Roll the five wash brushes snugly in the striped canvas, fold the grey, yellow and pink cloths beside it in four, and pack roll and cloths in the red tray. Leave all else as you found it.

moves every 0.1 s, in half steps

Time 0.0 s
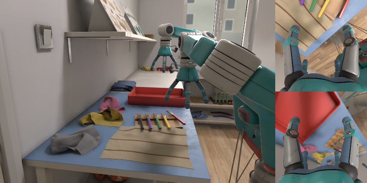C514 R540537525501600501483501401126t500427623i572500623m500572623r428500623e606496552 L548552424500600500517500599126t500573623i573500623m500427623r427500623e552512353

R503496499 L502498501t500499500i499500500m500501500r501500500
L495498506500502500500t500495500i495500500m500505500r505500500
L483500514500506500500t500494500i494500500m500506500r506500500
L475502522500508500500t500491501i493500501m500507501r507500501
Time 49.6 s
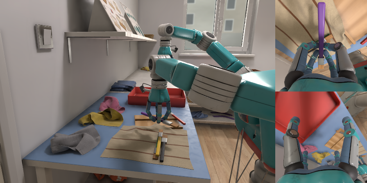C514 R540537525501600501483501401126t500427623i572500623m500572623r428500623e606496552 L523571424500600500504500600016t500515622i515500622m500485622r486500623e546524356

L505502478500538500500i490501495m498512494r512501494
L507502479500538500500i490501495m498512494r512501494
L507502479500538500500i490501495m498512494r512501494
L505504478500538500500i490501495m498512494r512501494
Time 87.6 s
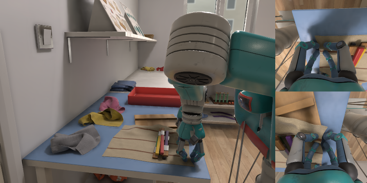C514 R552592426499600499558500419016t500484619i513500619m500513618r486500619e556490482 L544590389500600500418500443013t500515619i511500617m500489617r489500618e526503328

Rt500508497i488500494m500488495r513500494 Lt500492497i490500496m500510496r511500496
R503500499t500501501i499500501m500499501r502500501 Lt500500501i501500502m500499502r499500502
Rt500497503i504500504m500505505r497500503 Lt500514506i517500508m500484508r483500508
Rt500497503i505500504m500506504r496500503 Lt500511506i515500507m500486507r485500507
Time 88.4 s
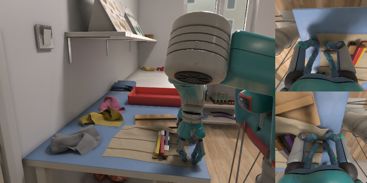C514 R552591425500600499558500419020t500484621i515500621m500517622r484500621e556491481 L545590389500600500418500443027t500519622i522500623m500479623r481500622e527503328

Rt500491504i511500504r490500504 Lt500506502r494500502
Ri509500503m500505502r493500503 Lt500500501i497500499m500502499r501500500
R502506501i508500504m500504502 L500502500t500495498i491500496m500509496r508500497
Rt500494503i506500503r494500503 Lt500490496i485500493m500516493r514500494
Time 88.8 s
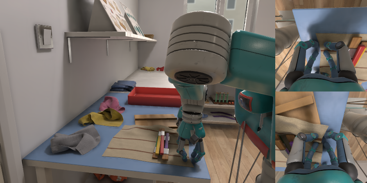C514 R552591425499600499558500419027t500481622i520500623m500521623r480500623e556490481 L545590389500600500418500443021t500517622i517500621m500483621r484500621e527503328

Rt500500501i499500500m500498499r501500500 Lt500490495i485500493m500516493r515500493
Rt500505498i492500497m500491496r508500497 Lt500494498i492500497m500509497r508500497
Rt500507497i489500495m500488495r512500495 Lt500499500i500500501m500500501r500500501
Rt500511495i483500492m500483492r517500492 Lt500500501i501500502m500499501r499500501
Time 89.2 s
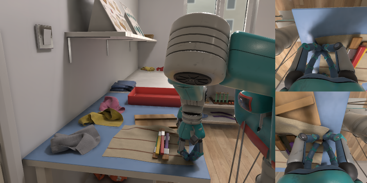C514 R552592425499600499558500419014t500486620i513500620m500513620r488500620e556490481 L545590389500600500418500443006t500511619i509500618m500492618r492500618e526503328

R503504499t500513493i480500488m500480488r520500488 L502498501t500501501i502500502m500498502r498500502
Rt500510496i486500492m500485492r514500492 Lt500502502i503500502m500498502r497500502
Rt500506498i493500497m500494497r509500495 Lt500503502i504500503m500497503r496500503
Ri493500497m500494497r510500495 Lt500501501i502500501m500499501r499500501
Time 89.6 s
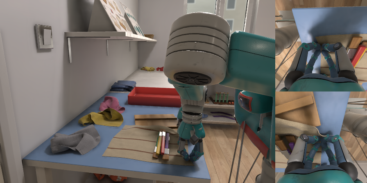C514 R552592425500600499558500419002t500490619i507500617m500505617r492500618e556491481 L545590390500600500418500443009t500512620i512500620m500489621r489500620e526503328

Rt500508497i491500496m500492496r511500494 L502498501t500499500i497500499m500503499r503500499
Rt500510495i488500493m500489494r514500492 Lt500497499i494500498m500506497r505500498
R501502498t500514492i483500489m500484490r519500487 L501498503t500492496i487500493m500513492r512500493
R502502496i482500488m500484489r520500486 Lt500486492i481500488m500519487r519500488
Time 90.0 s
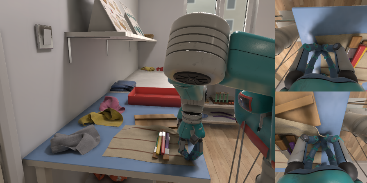C514 R552592425500600499558500419001t500490619i506500618m500505617r493500619e556491481 L545590390500600500418500443002t500508619i507500618m500493619r494500618e526503328

Rt500515491i482500487m500483488 Lt500486491i480500486m500520485r520500486
Rr521500485 Lt500487491m500520485r519500486
Ri481500487 L502498501t500506504i507500505m500494505r493500505
Lt500501501i499500500m500502500r502500500
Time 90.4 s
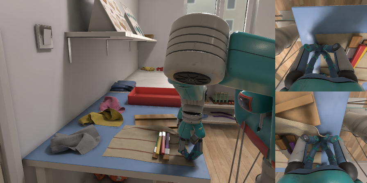C514 R552592425500600499558500419001t500490620i506500618m500504617r493500619e556491481 L545590390500600500418500443003t500509620i507500620m500492620r493500620e526503329

Lt500493496i488500493m500513492r512500493
Ri481500486m500483487 Lt500487492i480500486m500520485r520500486
Lt500485490i479500484m500522483r521500484
L499498502i479500485m500522484r521500484
R501502498 Lt500504503i505500504m500496504r495500504
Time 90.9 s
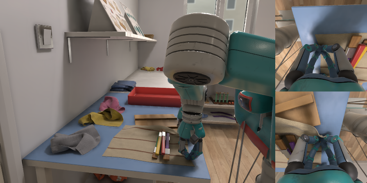C514 R552592425500600499558500419001t500490620i506500618m500504617r493500619e556491481 L545590390500600500418500443000t500507620i505500619m500494619r495500619e526503329

Lt500499500i498500500m500503499r503500499
Lt500491495i486500491m500515490r514500491
Lt500484490i477500483m500523483r523500483
R503502499 Lt500484489i477500482m500524482r524500482
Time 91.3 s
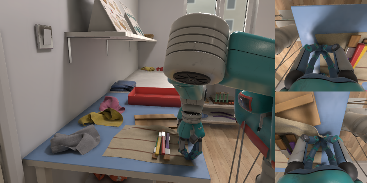C514 R552592425500600499558500419001t500490620i506500618m500504617r493500619e556491481 L545590390500600500418500443000t500507620i505500620m500493620r495500620e526503329

Lt500484489m500524482r523500482
L502498501
R501502498
L502498501
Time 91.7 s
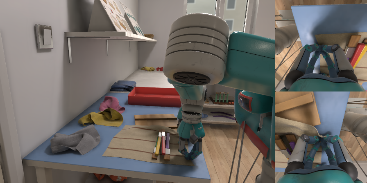C514 R552592425500600499558500419001t500490620i506500618m500504617r493500619e556491481 L545590391500600500418500443000t500507620i505500619m500494620r495500620e526503329

hold
hold
R503502499
hold
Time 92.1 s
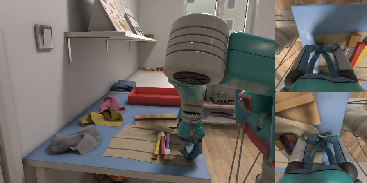C514 R552592425500600499558500419001t500490620i506500618m500504617r493500619e556491481 L545590391500600500418500443000t500507620i505500619m500494620r495500620e526503329

hold
L502498501
R503500499 L502496501
R503496499 L504492500
R501492498 L504488500
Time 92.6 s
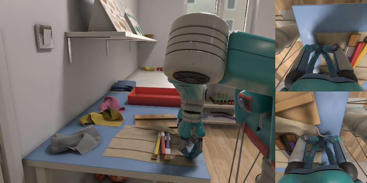C514 R552591424500600499558500419001t500490620i506500618m500504617r493500619e556491481 L545589391500600500418500443000t500507620i505500619m500494620r495500620e526503329

R500488500t500515490 L504486500
R500486500 L505486498t500505503i506500504m500495503r494500504
R502488501 L507488499
R500488500 L507488499t500507502i509500503m500493502r491500503
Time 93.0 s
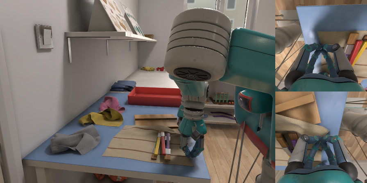C514 R552589425500600499558499419001t500490620i506500618m500504617r493500619e556490481 L546587391500600500418500443007t500511623i509500622m500490623r491500623e527502329

R499488502 L507486499i506500501
R499488502501502498500 L505486498t500506500i507500500m500494500r493500500
R499488502 L507488499
R499488502 L507488499t500506500i506500500m500493500r494500500
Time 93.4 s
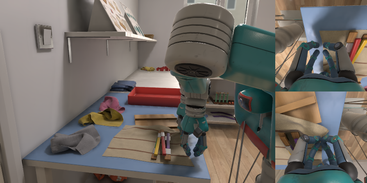C514 R551587425501600499557499418001t500490620i506500618m500504617r493500619e557489482 L547585390500600500418500443019t500517623i516500623m500484623r484500623e527500328

R499488502e505488498 L507486499
R499488502e505488498 L507486499t500506500i506500500m500494500r493500500
R497488503e504494502 L507488499t500504500r495500500
R498490504e502498505 L506488501t500506500i507500500m500494500r493500500
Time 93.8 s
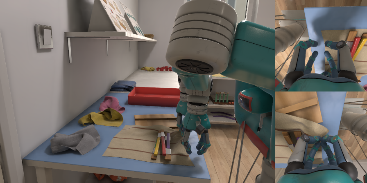C514 R550585426501600499557499418001t500490620i506500618m500504617r493500619e558487483 L548582390500600500418500443031t500523623i521500623m500478623r478500623e528499328

R498490504e502500505 L506488501t500504500
R498490504 L507488499t500506500i507500500m500493500r494500500
R496490505502500501500 L506488496t500504500
R494488504 L505486498t500506500i506500500m500494500r494500500
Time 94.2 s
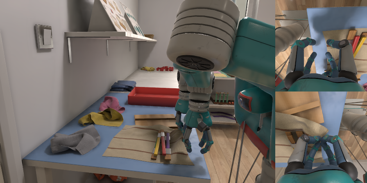C514 R550584426501600500557500418001t500490620i506500618m500504617r493500619e559486484 L549580390500600500418500443043t500528623i528500623m500472623r472500623e528497328

R497490503 L507486499t500504500
R498492504 L507490499
L504494500
hold
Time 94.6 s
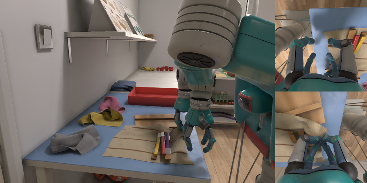C514 R549583427501600500557500418001t500490620i506500618m500504617r493500619e559486485 L550579390500600500418500443050t500532623i531500623m500469623r468500623e529496327

hold
hold
R498494499499500497500
R496490500498500495500
R493488501499500493500
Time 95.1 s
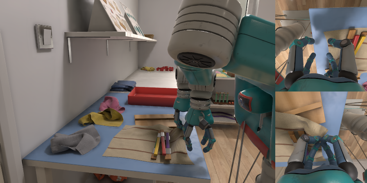C514 R548582427502600499557498418001t500490620i506500618m500504617r493500619e559486486 L550579390500600500418500443050t500532623i532500623m500469623r468500623e529496327

R493488501499500493500
R493488501499500493500
R493490501497498492500
R493490501497498492500
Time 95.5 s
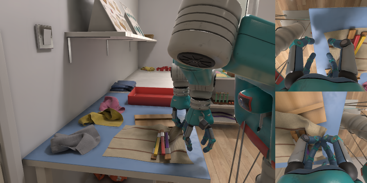C514 R547580427508600498558494418001t500490620i506500618m500504617r493500619e559488488 L550579390500600500418500443050t500532623i532500623m500469623r468500623e529496327

R493492501499500493500
R491492500499500493500
R491492500499500493500
R491492500499500493500
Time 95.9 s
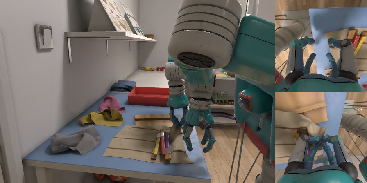C514 R545579427514599497557490419001t500490620i506500618m500504617r493500619e558490489 L550579390500600500418500443050t500532623i532500623m500469623r468500623e529496327

R491492500499500493500
hold
hold
hold
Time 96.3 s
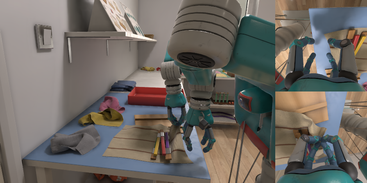C514 R543578427517598497557487419001t500491620i506500618m500504617r493500619e558492490 L550579390500600500418500443050t500532623i532500623m500469623r468500623e529496327

hold
R500498500
L504500502502498505500t500498500i497500500m500503500r503500500e503492508
L506506507503498512500t500494499i491500498m500509498r510500498
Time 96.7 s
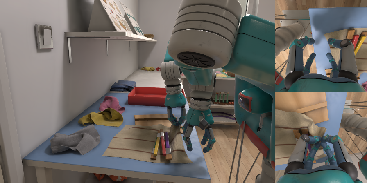C514 R543578427517598497557487419001t500491620i506500618m500504617r493500619e558492490 L550579390499600500418499442049t500532623i531500623m500469623r469500623e529495328

L506510511503500517500t500498499i497500499m500503499r504500499
L506512511503500519500t500492498i489500497m500511497r511500497
L504512511504500519500t500501501i503500501m500497501r497500501
L503512512504500519500m500496502
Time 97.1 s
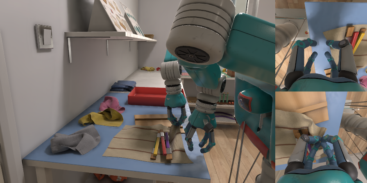C514 R543578427517598497557487419001t500491620i506500618m500504617r493500619e558492490 L551582392486599503419490442035t500525622i523500621m500477621r477500621e529495335

L503512512503500519500t500503501i505500502m500495502r495500502
L501512512503502519500e489542524
L500510511503500519500t500498500i499500500m500502500r502500500e470606498
L498510510504500519500t500495499i493500498m500507498r508500498e472630490
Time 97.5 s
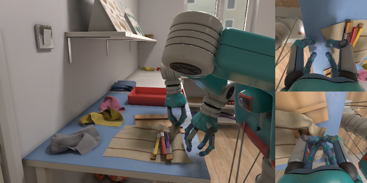C514 R543578427517598497557487419001t500491620i506500618m500504617r493500619e558492490 L551585395472596505421480442043t500528623i528500623m500472623r472500623e526505339

L494508513504500519500t500499500i498500500m500502500r502500500e487612501
L494506515504500519500t500494498i491500497m500509497r509500497e498586510
L491504511503498517500t500501501i502500501m500497501r497500501e499560506
L484502506m500497501e502528501
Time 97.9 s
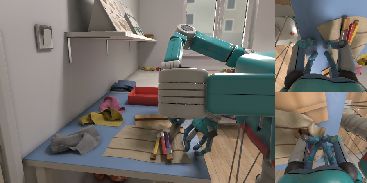C514 R543578427517598497557487419001t500491620i506500618m500504617r493500619e558492490 L548587398460591507425471441032t500524622i522500621m500478621r479500621e525524339

L481498503500500504500
L481498503
L481498503t500501500
L481498503
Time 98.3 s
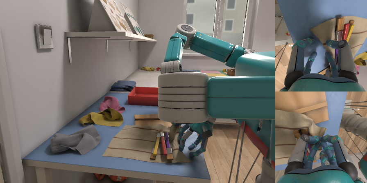C514 R543578427517598497557487419001t500491620i506500618m500504617r493500619e558492490 L544587398458590507425470441039t500526623i526500623m500474623r474500623e524525337

L481498503
L481498503
L483498503
hold
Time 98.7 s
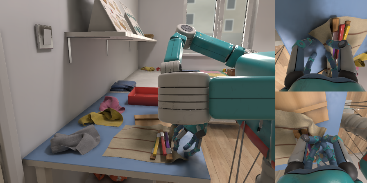C514 R543578427517598497557487419001t500491620i506500618m500504617r493500619e558492490 L540587399458591507425470441040t500527623i526500623m500474623r474500623e524524335

hold
hold
hold
L508492497499500497500r499500500
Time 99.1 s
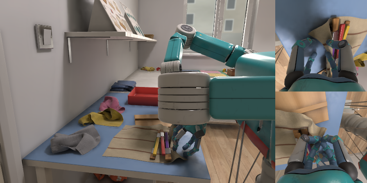C514 R543578427517598497557487419001t500491620i506500618m500504617r493500619e558492490 L539587399458590507425470441040t500527623i526500623m500474623r474500623e524524335

L517488497t500501500i501500500m500499500
L519486496500500496500
L519484496r499500500
R496494500501500498500 L516482494500500496500
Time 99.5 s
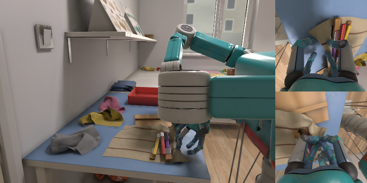C514 R543578427517598497557487419001t500491620i506500618m500504617r493500619e558492490 L543585398461592507424472441041t500528623i527500623m500473623r473500623e524523335

R491492500500500496500 L516482494i501500500m500499500r499500500
R489492500 L514482493499502497500
R489492500500500496500 L512480492498502495500t500501500r499500500
R489492500500500496500 L510480491
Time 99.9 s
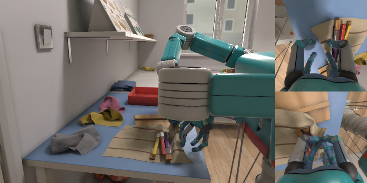C514 R541577427520598497556486419001t500491620i506500618m500504617r493500619e557493489 L546581397464593506423474442042t500528623i528500623m500472623r472500623e524521335

R487492499500500496500 L510480493499500497500i501500500m500499500
R487494499500500496500 L508478492499500497500
R487496499500500496500 L508478492500500496500
R485496500500500496500e497502492 L505486494
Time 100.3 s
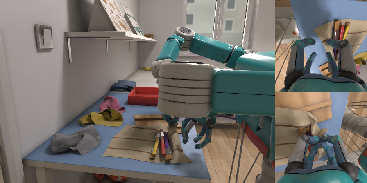C514 R538576427524597496556483419001t500491620i506500618m500504617r493500619e556495489 L547577395466594506422476442044t500528623i529500623m500471623r472500623e524519333

R487496501499500497500e497502492
R494496499499500497500
hold
hold
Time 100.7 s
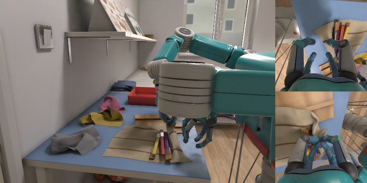C514 R536576427526597496555482419001t500491620i506500618m500504617r493500619e556495488 L547577395466594506422476442044t500528623i529500623m500471623r472500623e524519333

L493500497498500490500e500496485
L484504493497500481500
L479508488496498479500
L483510490496500479500
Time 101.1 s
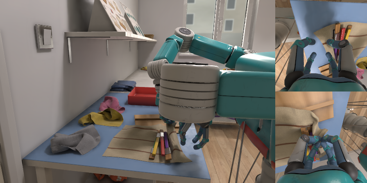C514 R536576427526597496555482419001t500491620i506500618m500504617r493500619e556495488 L545578393477597504420483442044t500528623i529500623m500471623r472500623e524520327

L484512491495500478500
L484514491495500478500
L486516492496500479500
L488518492498500479500
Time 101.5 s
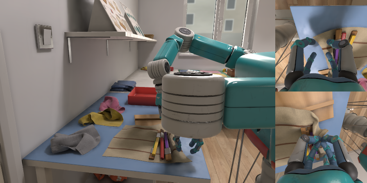C514 R536576427526597496555482419001t500491620i506500618m500504617r493500619e556495488 L541582392493600501419495442044t500528623i529500623m500471623r472500623e525523322

L492518494498500486500
L494520495
L496520498499500497500
L500520500
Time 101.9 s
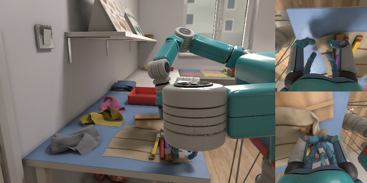C514 R536576427526597496555482419001t500491620i506500618m500504617r493500619e556495488 L540587391500600500418500442044t500528623i529500623m500471623r472500623e525527320

L500518500
L503514499
L503508499
hold
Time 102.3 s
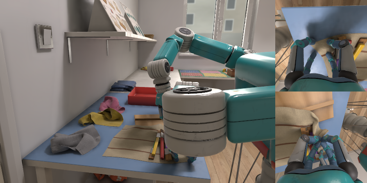C514 R536576427526597496555482419001t500491620i506500618m500504617r493500619e556495488 L540589391500600500418500442044t500528623i529500623m500471623r472500623e525528320

hold
hold
Lt500494498i490500497m500510497r509500497
Lt500487495i481500493m500519493r519500493
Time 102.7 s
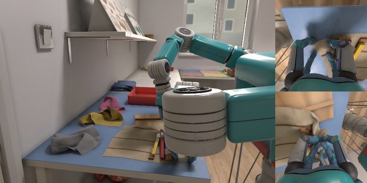C514 R536576427526597496555482419001t500491620i506500618m500504617r493500619e556495488 L540589391500600500418500442042t500528623i527500623m500472623r473500623e525529320

Lt500482493i476500489m500525489r525500489
Lt500487496i483500493m500517493r517500493
Lt500496500i495500499m500505499r505500499
Lt500502502i502500503m500498503r498500503
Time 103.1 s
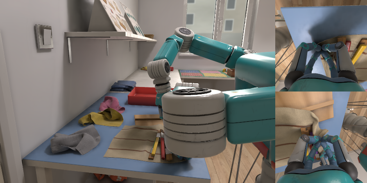C514 R536576427526597496555482419001t500491620i506500618m500504617r493500619e556495488 L540590391500600500418500442007t500511617i509500616m500491616r491500616e525529320

Lt500505503i505500503m500495503r495500503
Lt500509504i511500505m500490505r489500505
Lt500511504i514500505m500486505r486500505
Lt500510503i512500504r488500504
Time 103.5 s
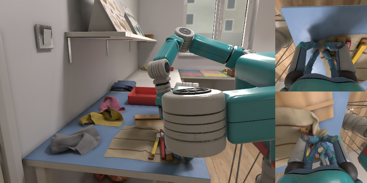C514 R536576427526597496555482419001t500491620i506500618m500504617r493500619e556495488 L540590391500600500418500442022t500518621i517500621m500482621r483500621e525529320

Lt500510503
Lt500506503i505500502m500498501r496500502
Lt500504502i503500501r498500501
Lt500497499i494500498m500508497r506500498
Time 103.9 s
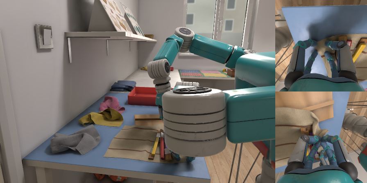C514 R536576427526597496555482419001t500491620i506500618m500504617r493500619e556495488 L540590391500600500418500442032t500522622i522500622m500477623r478500622e525529320

Lt500491496i486500494m500516493r514500494
Lt500487494i481500491m500520490r519500491
Lt500484492i477500487m500523487r523500487
Lt500489495i485500492m500514492r515500492
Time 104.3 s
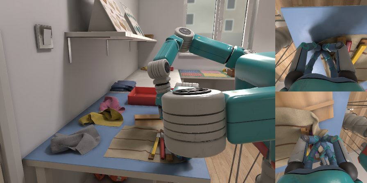C514 R536576427526597496555482419001t500491620i506500618m500504617r493500619e556495488 L540590391500600500418500442005t500510617i509500617m500491617r491500617e525529320

Lm500513494
Lt500513507i511500506m500489506r489500506
Lt500508505i502500503m500498503r498500503
Lt500509506i510500505m500490505r490500505
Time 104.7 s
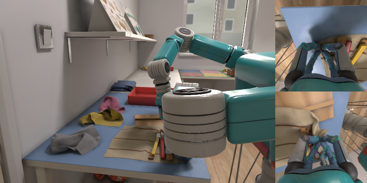C514 R536576427526597496555482419001t500491620i506500618m500504617r493500619e556495488 L540590391500600500418500442013t500514620i513500620m500487620r487500620e525529320

Lt500500501i497500499m500503499r503500499
Lt500491496i486500492m500515491r515500492
Lt500484490i475500483m500527482r526500483
Lt500485491
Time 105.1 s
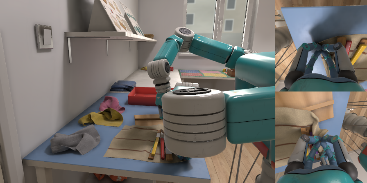C514 R536576427526597496555482419001t500491620i506500618m500504617r493500619e556495488 L540590391500600500418500442003t500507618i509500618m500491619r492500618e525529320

Lt500490494i480500487m500521486r520500487
Li480500487m500522486
L500500500r520500486
Li480500486m500523484
